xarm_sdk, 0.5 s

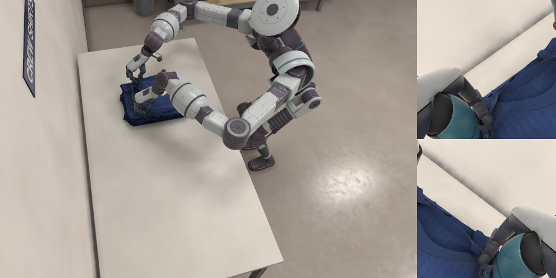R 856 -137 113, 2 0 -100, 99 11 2, 0, tips 23 54 151, 30 72 154, 6 66 152. L 851 74 95, 1 0 -100, -100 6 -1, 0, tips 22 -55 150, 29 -73 154, 6 -67 152. Base. Camera 935 1270 1509, -21 -54 -82, -96 28 6
right.set_servo_cartesian([855.6, -137.1, 112.8, 179.1, 0.0, 96.2])
right.set_gripper_position(0)
right.move_thumb(22.7, 53.8, 150.6)
right.move_index(29.6, 72.5, 154.4)
right.move_middle(5.6, 65.7, 152.0)
left.set_servo_cartesian([851.3, 74.0, 95.4, -179.3, -0.2, -93.4])
left.set_gripper_position(0)
left.move_thumb(21.8, -55.0, 150.2)
left.move_index(28.9, -72.9, 154.5)
left.move_middle(5.5, -66.9, 152.3)
base.move(0.0, 0.0, 0.0)

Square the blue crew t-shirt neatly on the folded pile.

right.set_servo_cartesian([855.6, -137.1, 112.9, 179.1, 0.0, 96.2])
right.move_thumb(23.6, 68.6, 144.6)
right.move_index(29.1, 56.6, 148.4)
right.move_middle(5.8, 63.7, 151.1)
left.set_servo_cartesian([852.5, 73.5, 109.2, -179.2, -0.2, -93.4])
left.move_thumb(23.8, -70.6, 143.9)
left.move_index(29.0, -55.0, 147.6)
left.move_middle(6.5, -62.9, 150.3)
base.move(-0.1, 0.2, 0.0)
